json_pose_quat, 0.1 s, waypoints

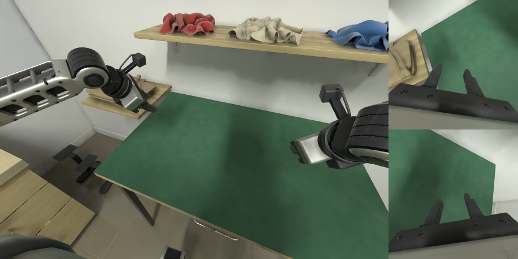R 410 -197 983, 63 -15 -76, 31 -86 42, 50. L 487 269 983, 63 -15 -76, -61 -70 -37, 51. Base. Head 14 44. Camera 120 20 1257, 70 17 -69, 24 -97 0
{"right": {"position": [0.410, -0.197, 0.983], "rotation": [0.154, 0.913, 0.220, 0.307], "gripper": 0.050}, "left": {"position": [0.487, 0.269, 0.983], "rotation": [0.064, -0.858, 0.382, -0.337], "gripper": 0.051}, "base": [0.000, 0.000, 0.000], "head": [0.244, 0.767]}

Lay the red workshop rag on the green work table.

{"right": {"position": [0.410, -0.197, 1.018], "rotation": [0.156, 0.911, 0.224, 0.309]}, "left": {"position": [0.487, 0.269, 1.018], "rotation": [0.068, -0.855, 0.386, -0.339]}, "base": [0.000, 0.000, 0.001], "head": [0.242, 0.767]}
